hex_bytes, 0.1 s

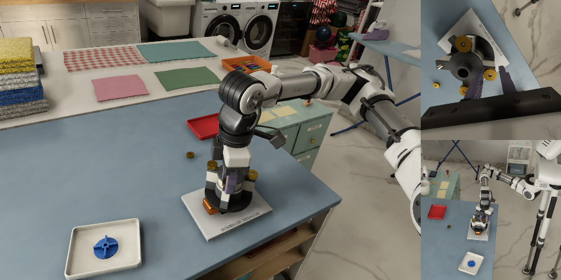R 73 440 436, 0 100 -1, 10 -1 -100, 33. Base. Camera 582, 4 60 80, 100 -7 0

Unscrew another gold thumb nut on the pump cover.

7FF7F78037FC7EDABCB34800800800
